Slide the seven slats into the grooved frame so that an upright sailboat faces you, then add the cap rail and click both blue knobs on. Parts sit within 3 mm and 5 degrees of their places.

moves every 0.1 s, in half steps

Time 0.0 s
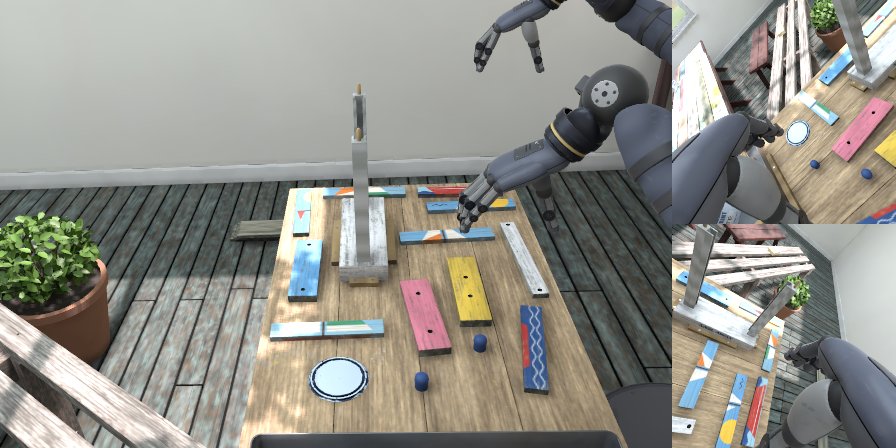C532 R583599561500600500403500525096t515488623i521606624m504606625r487607622l472604602e654582613 L555614438500600500597500475096t515512623i521394624m504394625r487393622l472396602e615611376

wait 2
Li501500500r500511501l500502501
Li502500500m501500500r500542494l502524507
Li502500500m502500500r502564467l506554496
Lr503552448l507562468
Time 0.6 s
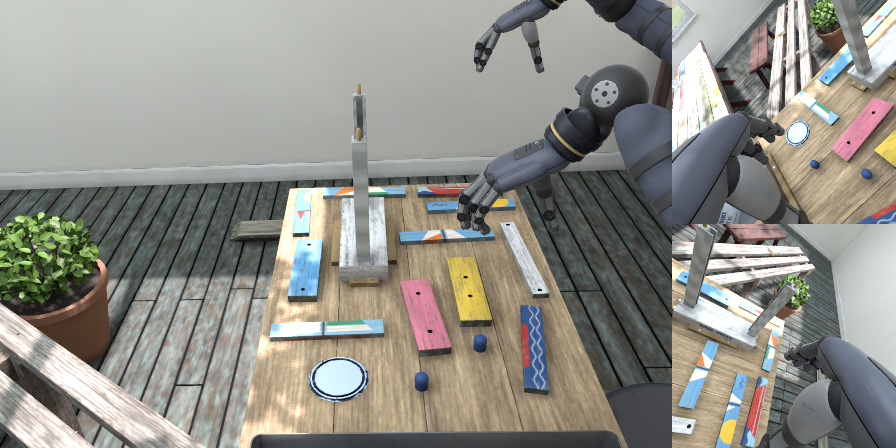C532 R583599561500600500403500525096t515488623i521606624m504606625r487607622l472604602e654582613 L555614438500600500597500475096t515512623i523395624m505394625r488436614l474422609e615611376

Lr502524453l504538454
Li501500500l502512463
Ll500499483
Lr500500498
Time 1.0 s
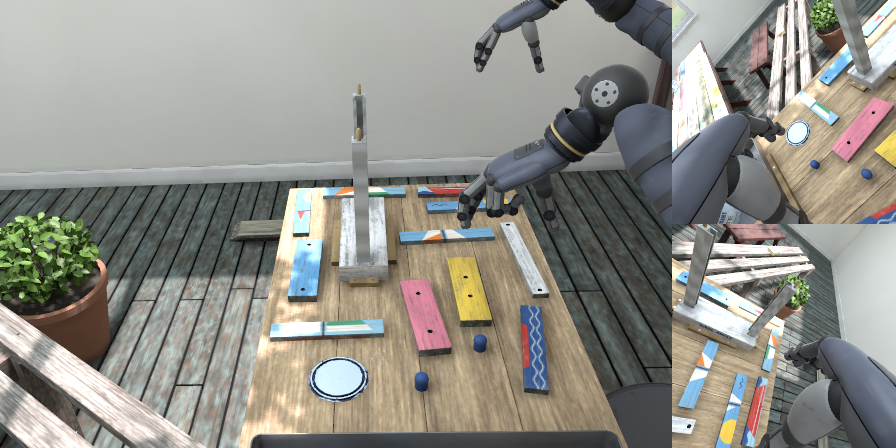C532 R583599561500600500403500525096t515488623i521606624m504606625r487607622l472604602e654582613 L555614438500600500597500475096t515512623i524395624m506394625r490460568l478461562e615611376

Lr500500498
Ri501500500r500489501l500498501 Lr500500499l501500499
Ri502500500m501500500r500458494l502476507
Rm502500500r502436467l506446496
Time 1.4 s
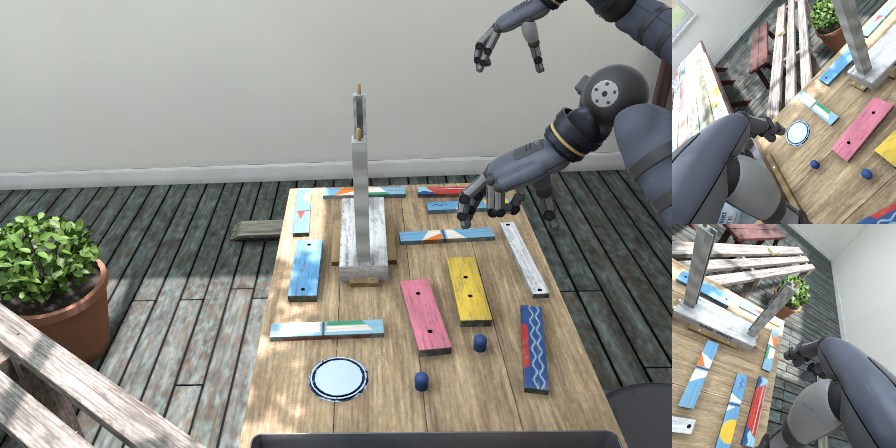C532 R583599561500600500403500525096t515488623i522605624m504606625r487578620l473590608e654582613 L555614438500600500597500475096t515512623i524395624m506394625r490460566l479461560e615611376

Rm502500500r503448447l507438468
Ri501500500r502475456l504462454
Rl502488462
Rl500500484
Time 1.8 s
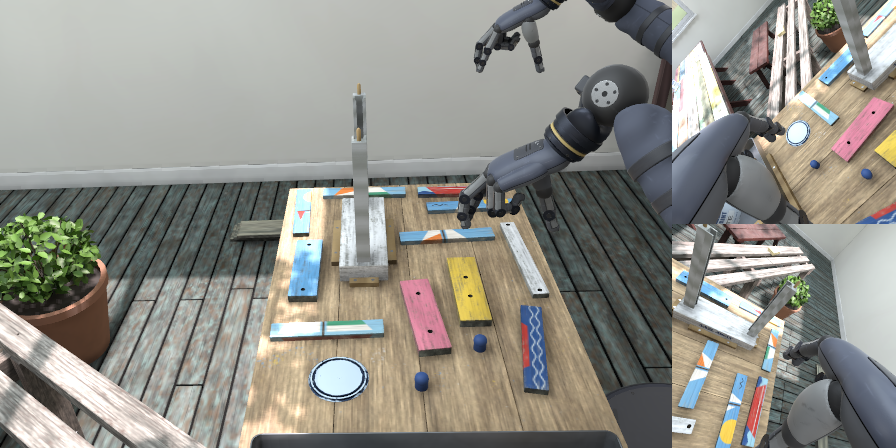C532 R583599561500600500403500525096t515488623i524605624m506606625r490539571l478539563e654582613 L555614438500600500597500475096t515512623i524395624m506394625r490460566l479461560e615611376

Rr500501495l501500495
R500494500 L500494500
R500480500e500482500 L500480500e500482500
R500464500l500500499e500464500 L500464500e500464500
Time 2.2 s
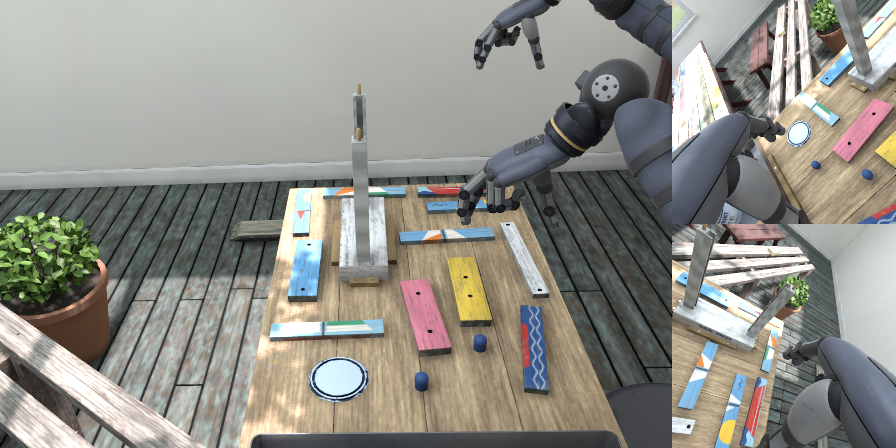C532 R583597561500600500403500525096t515488623i524605624m506606625r490540567l479539560e654580613 L555612438500600500597500475096t515512623i524395624m506394625r490460566l479461560e614610376

R503452500e500454500 L502452501e499454502
R503448500e498454499 L503448500e497454503
R500450500e498454499 L500450500e499454502
R499462502e502458501 L500462500e503456497
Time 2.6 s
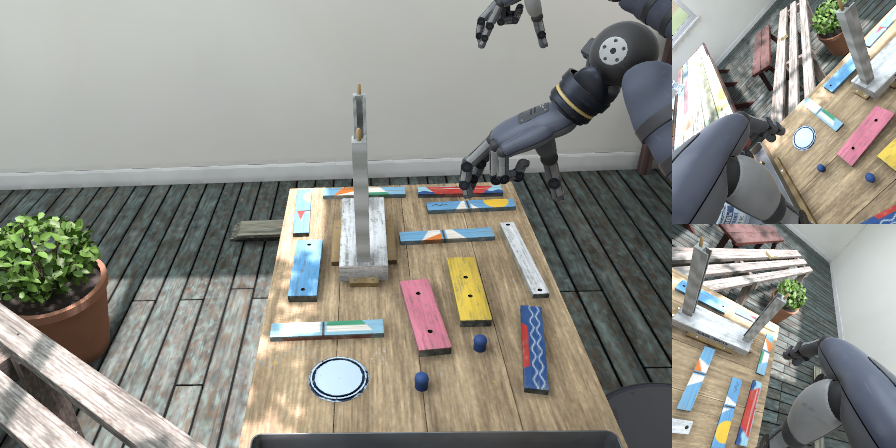C532 R583585560500600500403500525096t515488623i524605624m506606625r490540566l479539560e654570613 L555600438500600500597500475096t515512623i524395624m506394625r490460566l479461560e614600376

R500480500e502470504 L500480500e507470495
hold
hold
hold
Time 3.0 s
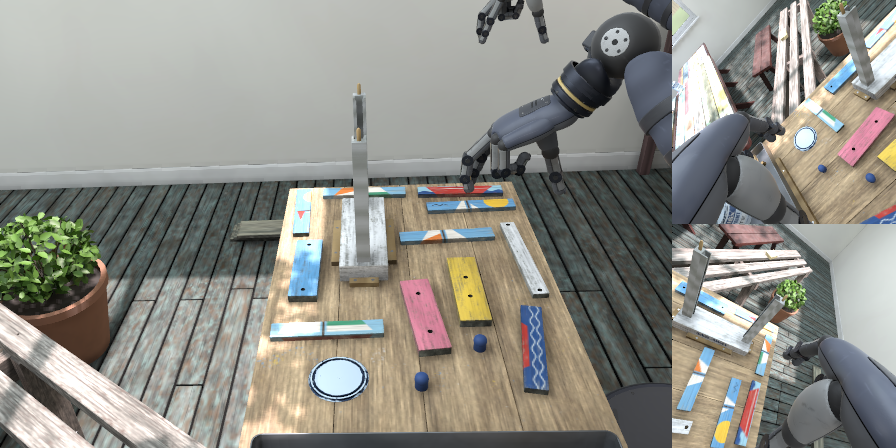C532 R584584561500600500403500525096t515488623i524605624m506606625r490540566l479539560e654567613 L555599438500600500597500475096t515512623i524395624m506394625r490460566l479461560e615596376

hold
R500498500
B502500506
B508500521
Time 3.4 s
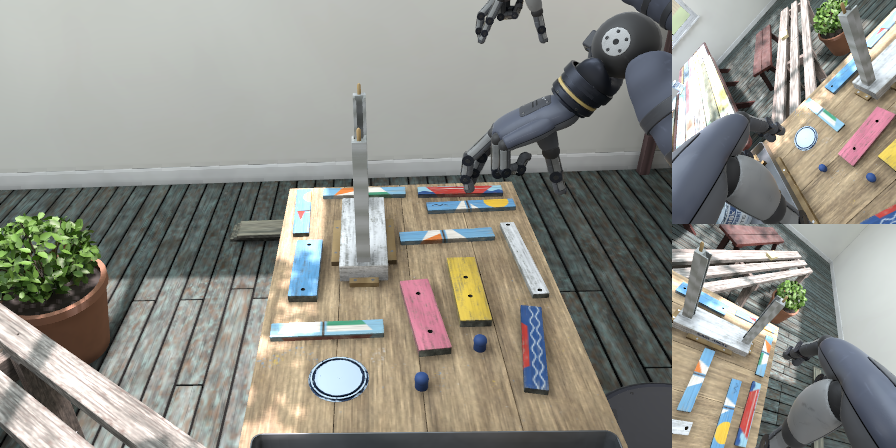C532 R583584560500600500403500524096t515488623i524605624m506606625r490540566l479539560e653567613 L556599437500600500597500476096t515512623i524395624m506394625r490460566l479461560e615596375

L498500499 B516501539
R493502497 L494502495 B520501551
R491502492 L493504492 B520501551
B517501541
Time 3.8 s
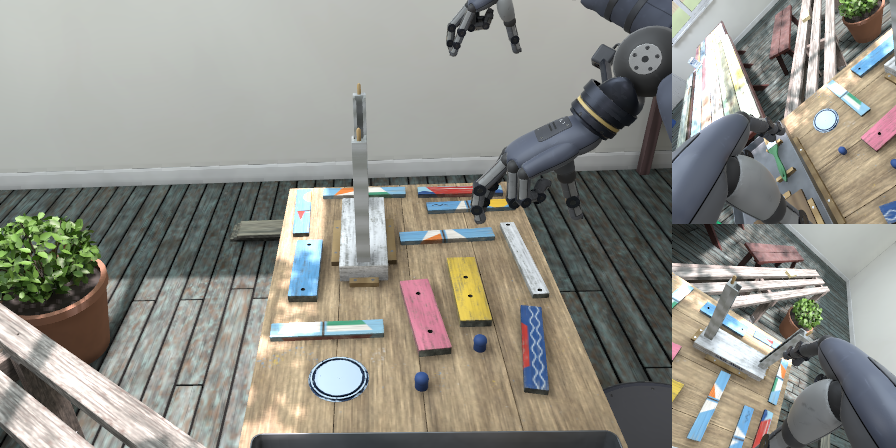C532 R564584543501600500401501510096t515488623i524605624m506606625r490540566l479539560e630567607 L555599418500600500599500490096t515512623i524395624m506394625r490460566l479461560e623596367

L506498502 B510500524
R508496506
R507498511 L505496509
L503496505
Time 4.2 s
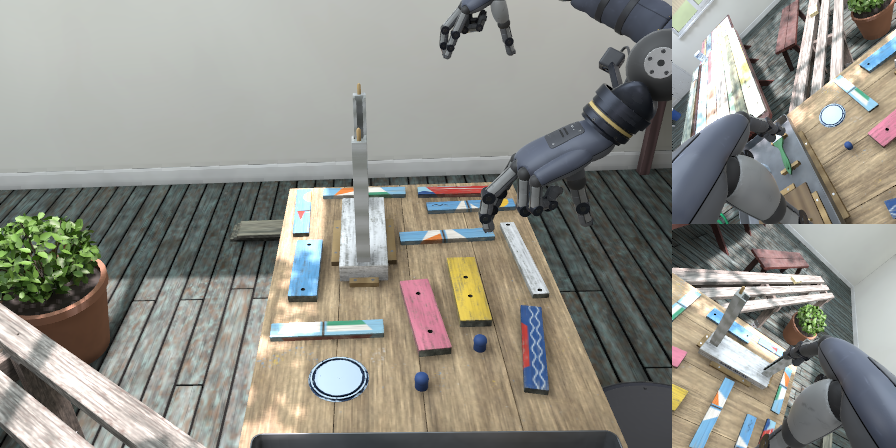C532 R563584541500600500400500508096t515488623i524605624m506606625r490540566l479539560e623567605 L557599415500600500600500492096t515512623i524395624m506394625r490460566l479461560e626596364

hold
hold
hold
hold
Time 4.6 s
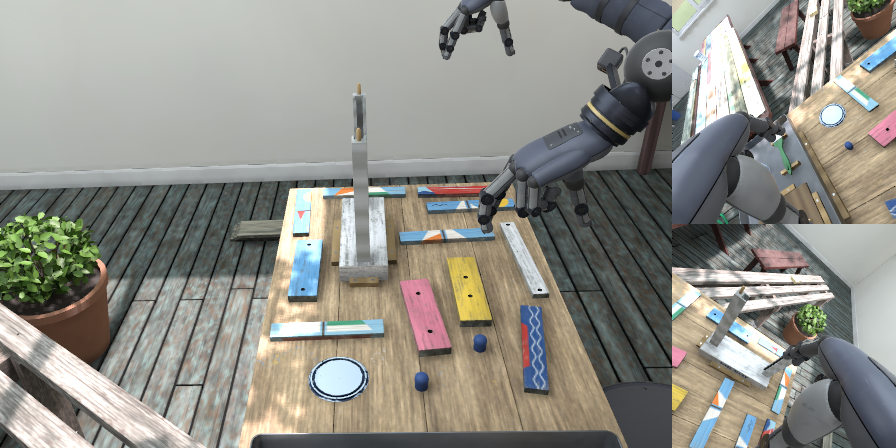C532 R562584541500600500400500508096t515488623i524605624m506606625r490540566l479539560e623567605 L556599415500600500600500492096t515512623i524395624m506394625r490460566l479461560e626596364

hold
hold
hold
L505524507500502500500t500495501i500508501m500505500
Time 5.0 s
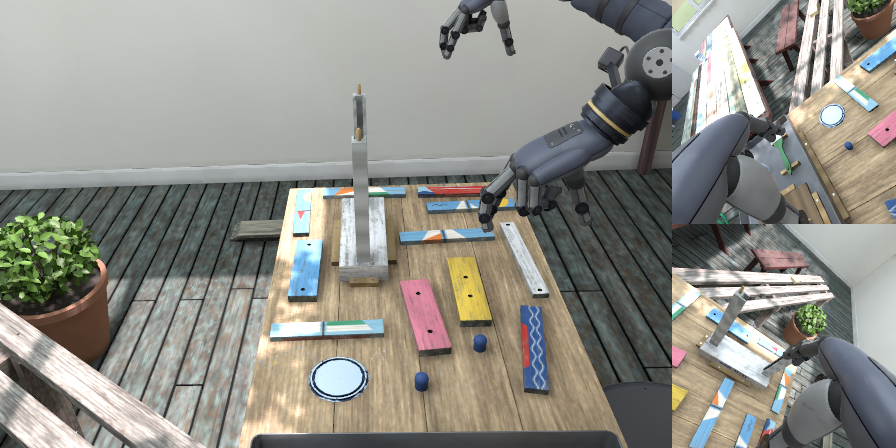C532 R563584541500600500400500508096t515488623i524605624m506606625r490540566l479539560e623567605 L556599415500600500600500492096t515512623i524395624m506394625r490460566l479461560e626596364

L512550517t500488501i500515501m500512500
L519580528500504500500i500514501m500512500
L522600533500506500500t500487500i500511500m500512500
L526612538500506500500t500487500i500510500m500512500
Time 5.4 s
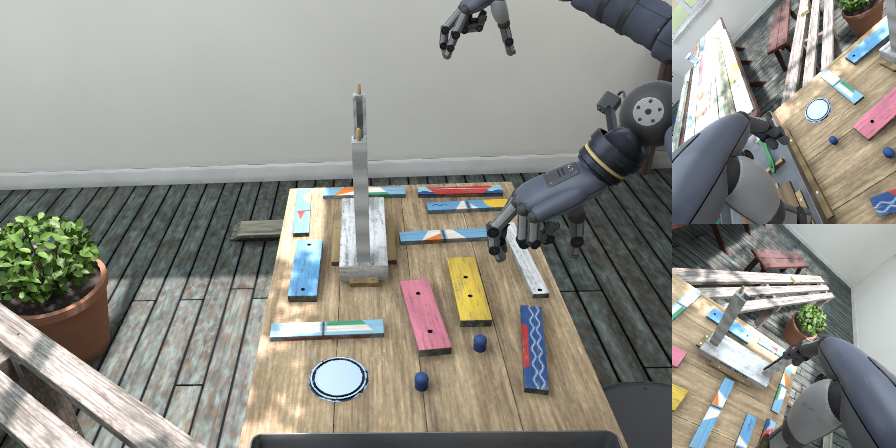C532 R563584541500600500400500508096t515488623i524605624m506606625r490540566l479539560e623567605 L560617421500600500599500489072t515497624i524412626m506409625r490460566l479461560e631600362

L526616538500506500500t500493500i500504500m500511500
L526616538500506500500t500494500i500504500m500505500
L527616540500506500500t500499500i500501500m501500500
L527616540500506500500t500490500i499505500m500503500r500500499l500500499
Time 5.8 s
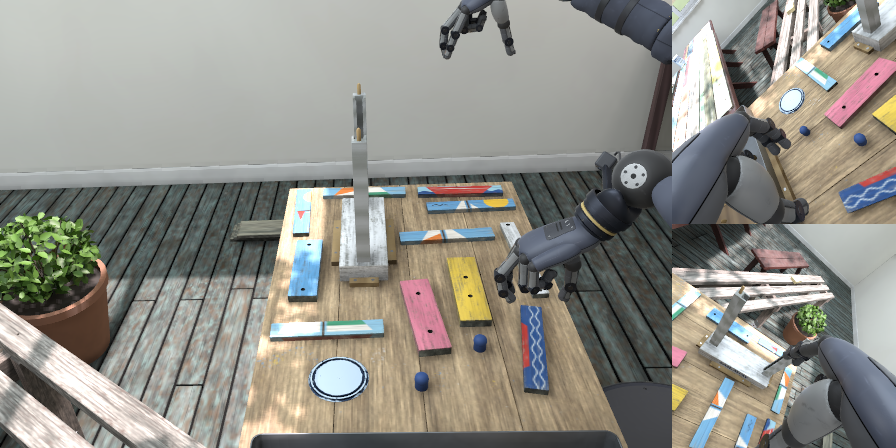C532 R563584541500600500400500508096t515488623i524605624m506606625r490540566l479539560e623567605 L566642430500600499599500484059t515490624i524417626m506416625r490460566l479461560e636606360

L526616541502506501500t500498500i500501500m500502500r500499500l500500499
L524616540502506501500t500491500i500504500m500505500r500500499e499534507
L526614538500506500500t500502500i500499500m500501500r500500501l500500501
L522610533500506500500
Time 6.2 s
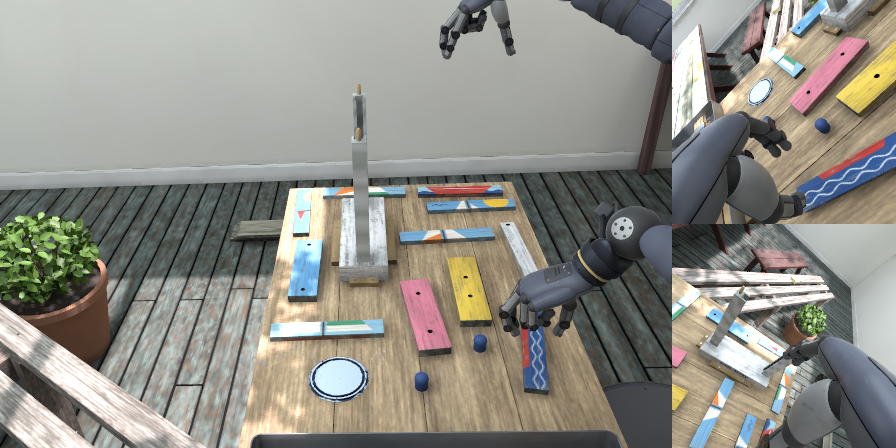C532 R563584541500600500400500508096t515488623i524605624m506606625r490540566l479539560e623567605 L571667438500600500598500480050t515485624i524419626m506419625r490460566l479461560e636614362

L517602527m500499500
L510578513500502500500m500499500
L505552504500502500500t500501500
L500526500
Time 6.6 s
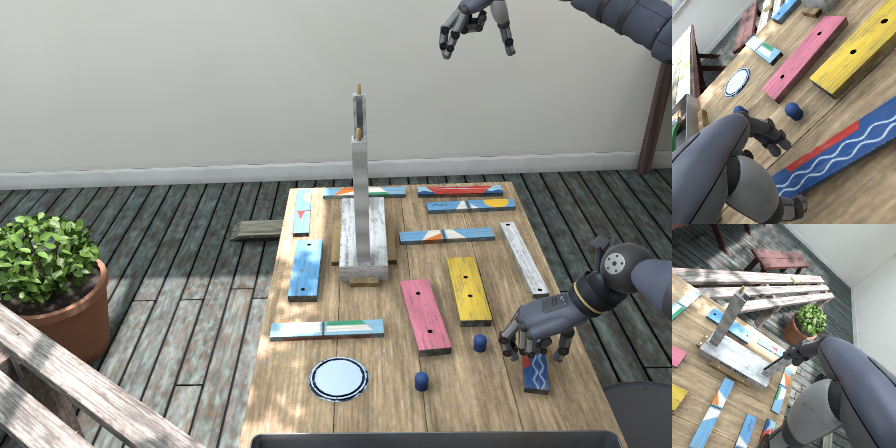C532 R563584541500600500400500508096t515488623i524605624m506606625r490540566l479539560e623567605 L573682441500600500598500478054t515488624i523418626m506418625r490460567l478461560e636621364

Lr500500499
hold
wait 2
L502510501t500496500i500504500m500504500
L502520501t500495500i500505500m500505500
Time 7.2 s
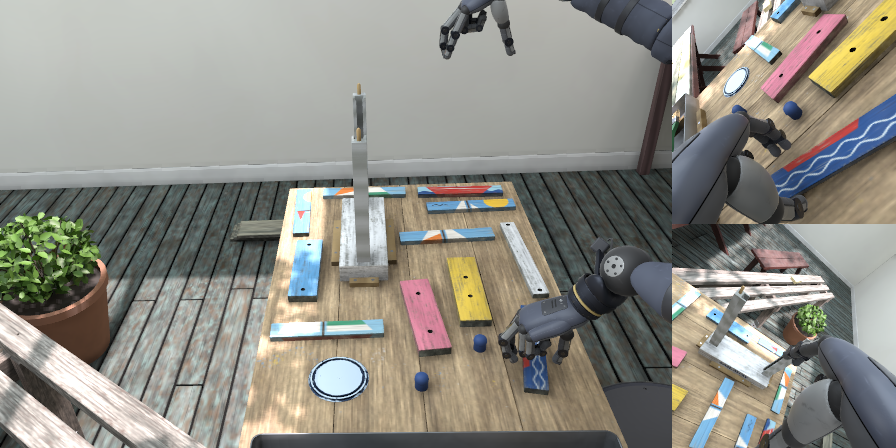C532 R563584541500600500400500508096t515488623i524605624m506606625r490540566l479539560e623567605 L573683441500600500598500478053t515487624i523419626m506419625r490460566l478461560e636622365

L502522501t500495500m500505500
L502518501t500496500i500505500m500505500
L502512501t500496500i500505500m500505500
Lt500496500i500506500m500505500
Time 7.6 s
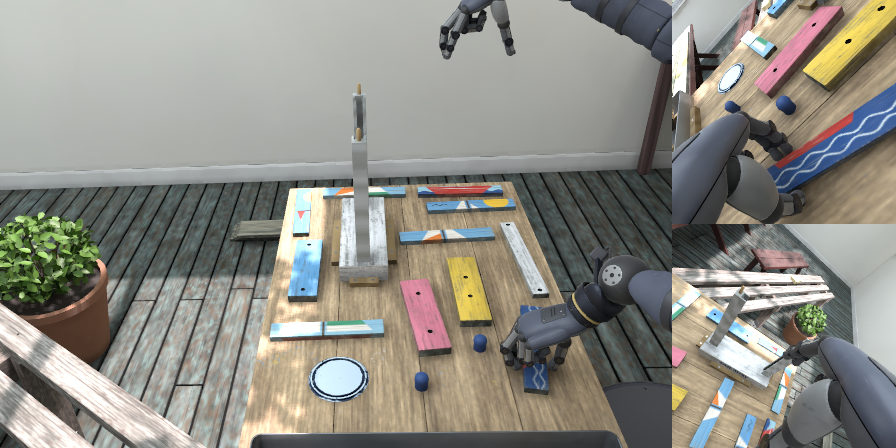C532 R563584541500600500400500508096t515488623i524605624m506606625r490540566l479539560e623567605 L573686441500600500598500478042t515482624i523425626m506426625r490460566l478461560e636624365

Lt500496500i500506500m500505500
Lt500496500i500506500m500505500
Lt500495500i500506500m500505500
Lt500500499i500507500m500500499
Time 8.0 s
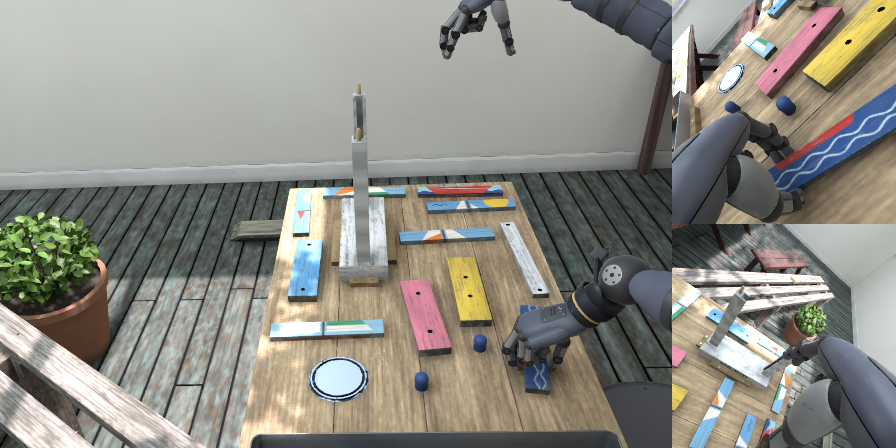C532 R563584541500600500400500508096t515488623i524605624m506606625r490540566l479539560e623567605 L573686441500600500598500478035t515481625i524430626m506430626r490460566l478461560e636624365

Lt500493499i500504499m500503499l500500499
Lt501482496i499508497m500508497r500499498l501500497
R498502499t500504501i500493501m500496500 Lt502472493i498512496m500512496r500500497
R490514487498500496500t500512501i500485501m500488500 L501502498t503471492i498514496m499513496r500500497
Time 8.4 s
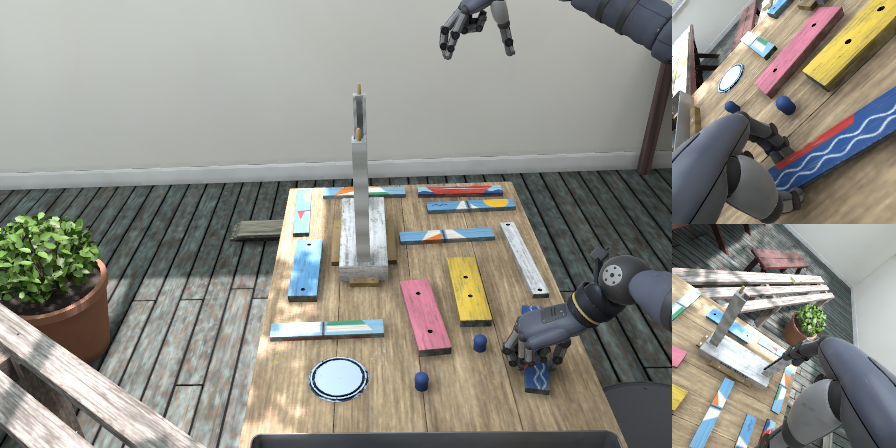C532 R562584541500600500400500508096t515490624i524601625m506604625r490540566l479539560e623567605 L573687441500600500598500478033t515479624i523431625m507431625r490460564l479461558e636624365

R477530471495500491500t500511501i500486501m500488500 L500498497m499513495r500500497l501500497
R459550452490502484500t500513500i500489500m500488500 L498486499r500500497
R448566437488502480500t500512500i500489500m500488500 L497468500r500500497
R443574431488502477500t500513500i500489500m500488500 L493446505500500503500r500500497l500500498
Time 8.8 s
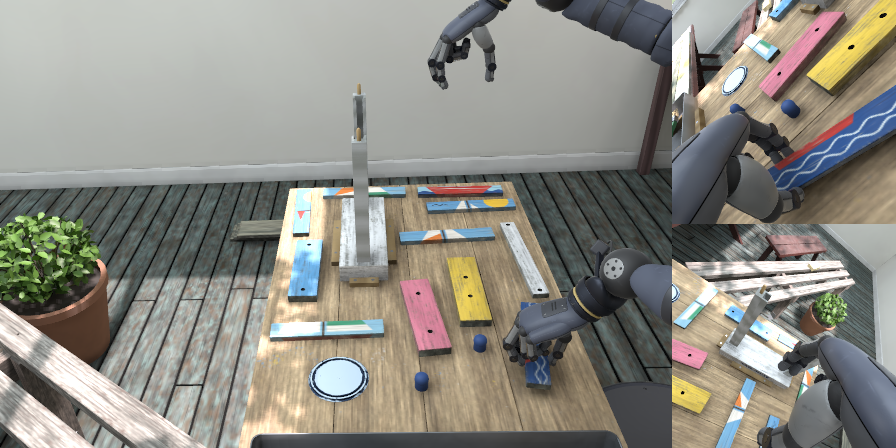C532 R554596530513599493401513508064t515506624i524584626m506588625r490540566l479539560e615570598 L573682441500600500598500478032t515479624i523431625m506431625r490460560l479461555e636623365

R444576429488500477500t500513500i500489500m500488500 L489430514500500510500
R444576429488500477500t500511500i500488500m500488500 L471426533500502526500m500513496r500499497l500500498
R444576429486502479500t500510500i500495500m500488500e452532428 L453430552500504541500e467520525
R442576428486502479500t500509500i500494500m500495500 L442434563501504550500e460530534
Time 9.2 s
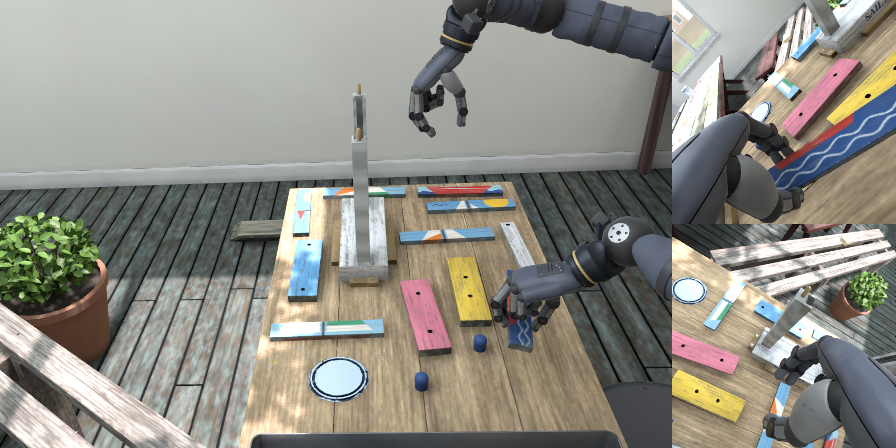C532 R543612514530594483405531507038t515520624i524573626m506573625r490540566l479539560e603577583 L565667449478598500595522477032t515479624i523431625m506431625r490459558l479461553e632623367

R441576430486502479500t500502500m500495500 L439436566500504551500r500499499l500499499
R443576431486502479500t500503500 L440438565500504551500
R447570435488502480500t500502499i500497499m500497499 L440438565500504551500
R459556446490502484500t501511498i499494499m500494499r500501498l500501498 L442440563500502551500r499499499l500499499
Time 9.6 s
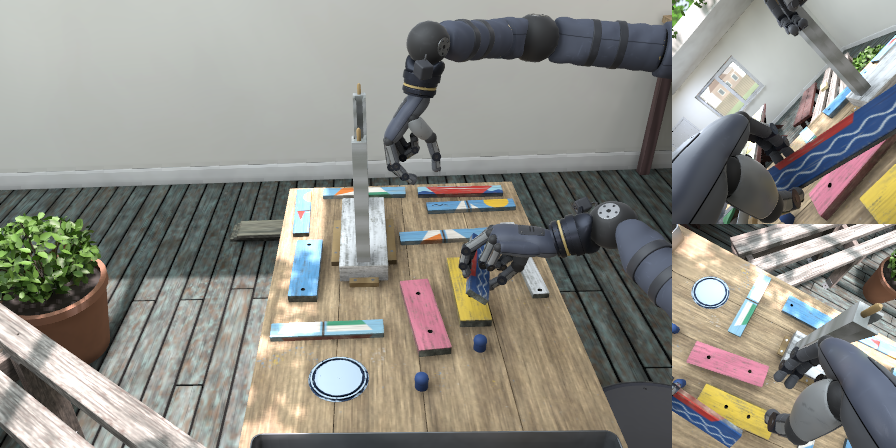C532 R531627499544586475412547504030t515524624i524569625m506569625r490540566l479539560e595586563 L551653463444583501580554474032t515479624i523431625m506431625r490459557l478460552e623632377

R470540461493502489500t500502500i500498500m500498500r500501500l501500500 L442440563500504554500
R484520482497502495500t500506499i500497499m500497499r500500498l500500499 L442442563500504551500e468532556
R497504495498500499500t499495501i501503500m500503500r500500501l500500501 L446444561500504548500e466524555
L456454549500502538500
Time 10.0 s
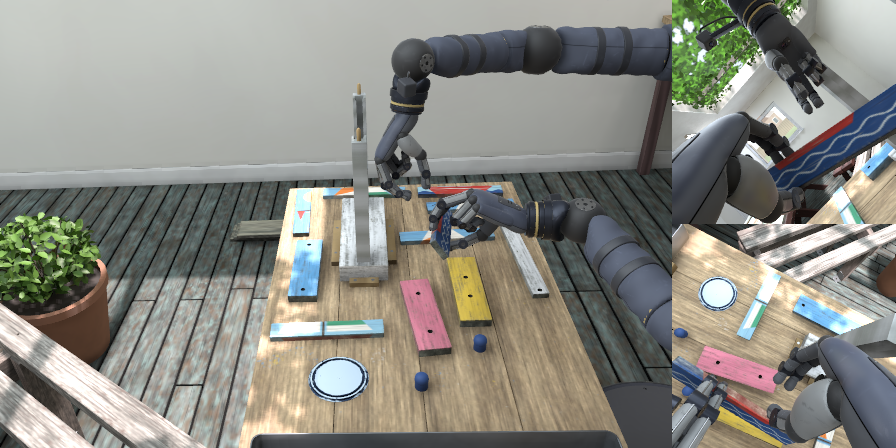C532 R529631495548584472414550503025t515527624i524567625m506568624r490540565l478539559e594589553 L538640476419558503555579472032t515479624i523431625m506431625r490458556l478459551e616639389

R500498503m500503501 L470468535500502528500
L485484516500502516500
hold
L500498497
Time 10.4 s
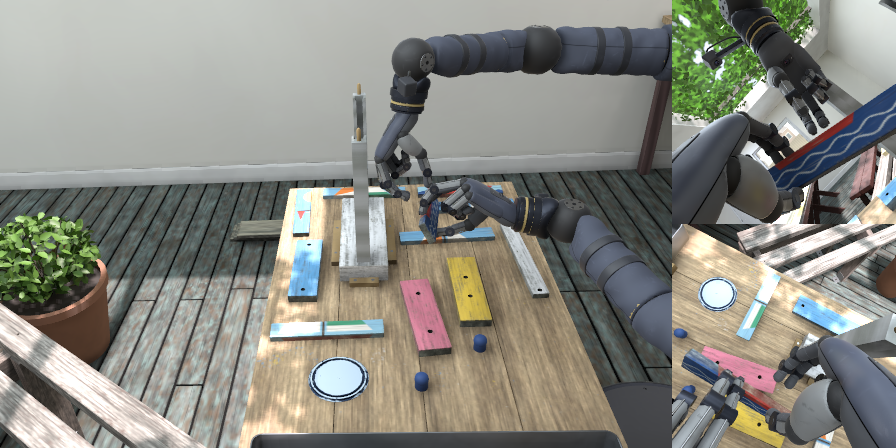C532 R529630496547584472414550504030t515524624i524569625m506570625r490540566l478539559e594589553 L534637479414550503547583472032t515479624i523431625m506431625r490458556l478459551e614641394

hold
R500502500t500504500i500497500m500496500
R505510497t500505500m500495500
R513522493t500505500i500496500m500495500
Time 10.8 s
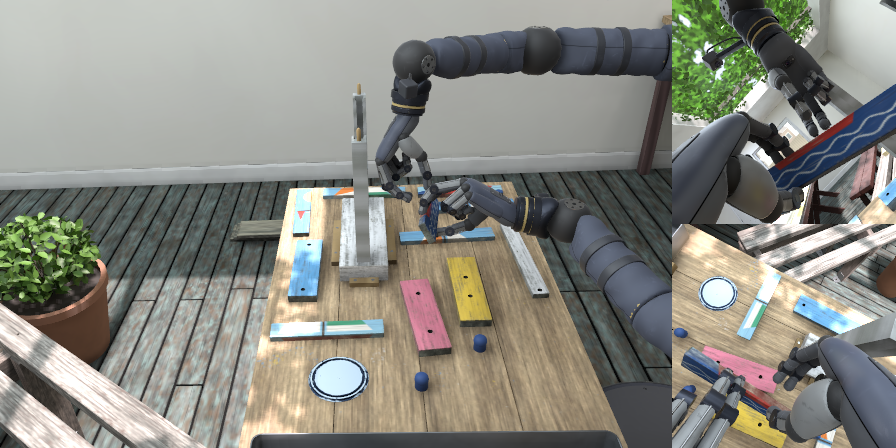C532 R529632495547584472413550503023t515528624i524566625m506566625r490540566l478539559e594589553 L534637479414550503547583472032t515479624i523431625m506431625r490458556l478459551e614641393

R519530489500502500500t500504500i500496500m500495500
R520534488500502497500t500504500i500496500m500495500 L502500501
R519532489t500504500i500496500m500495500
R515524491500500500500t500504500i500496500m500495500
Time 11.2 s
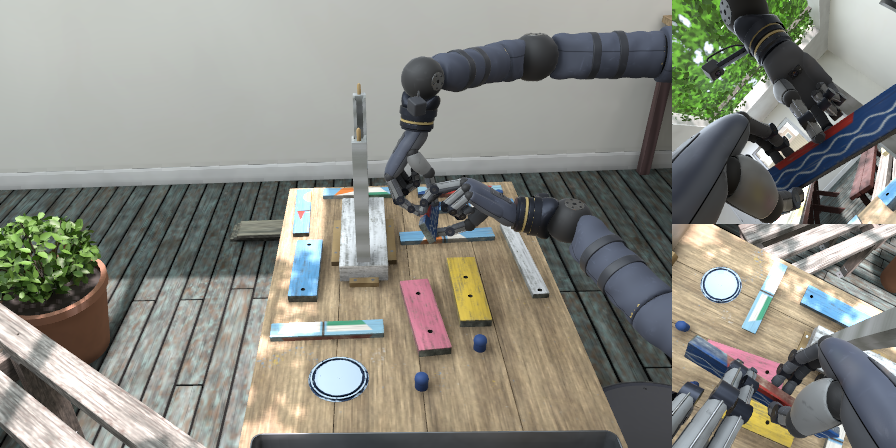C532 R533639493548583472414551504013t515532624i524562625m506560625r490540566l478539559e594593556 L534637479414550503547583472032t515479624i523431625m506431625r490458556l478459551e614641393

R508514496t500504500i500496500m500495500
Rt500504500i500496500m500495500
Rt500499500i500496501m500500499
Ri500496500m500501499
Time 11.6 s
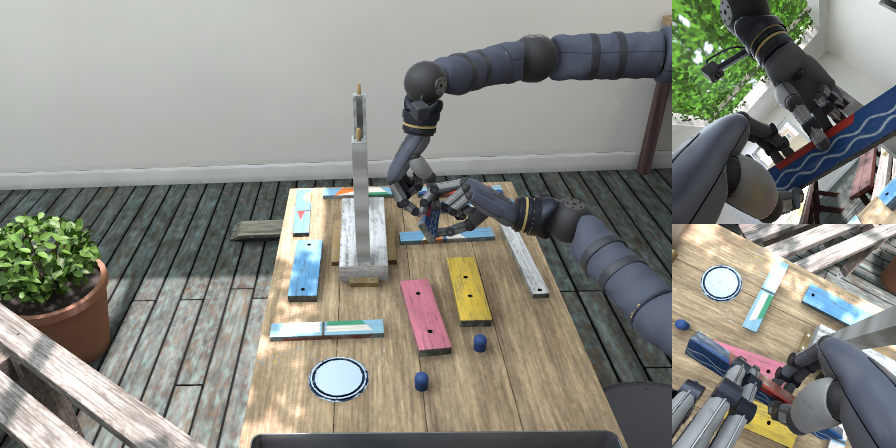C532 R534640493548583472414551504010t515533625i524558626m506558626r490540566l478539559e594594557 L534637479414550503547583472032t515479624i523432625m506431625r490458556l478459551e614641393

Rt500506498i499499499m500497498
Rt501515496i498496498m500493498r500500498l501500498
Rt502521493i498493497m500490496r500500497
Rt502521492i498491496m499489495l501500497
